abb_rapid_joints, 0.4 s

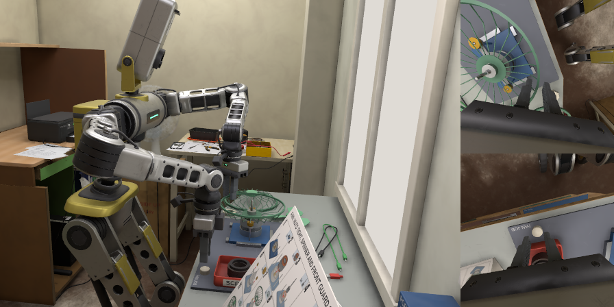R joints 96 69 -116 121 -99 71 -131, 353 -292 62, 0 0 -100, -5 100 0, 28. L joints 101 17 -108 107 -85 73 -37, 366 16 118, 0 0 -100, -82 58 0, 22. Torso joints 390. Base. Camera 544 -1234 579, -14 96 -25, 99 16 4
T_ROB_R: MoveAbsJ [95.9,69.5,-116.4,120.6,-99.0,71.2,-130.6], vmax, fine, tool0;
T_ROB_R: g_MoveTo 27.9;
T_ROB_L: MoveAbsJ [100.7,16.8,-108.3,107.5,-84.6,72.7,-36.9], vmax, fine, tool0;
T_ROB_L: g_MoveTo 22.2;
Set_torso [389.5];
Set_base [0.0,0.0,0.0];

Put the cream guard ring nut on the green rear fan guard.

T_ROB_L: MoveAbsJ [103.9,18.8,-106.1,108.8,-81.0,75.2,-27.7], vmax, fine, tool0;
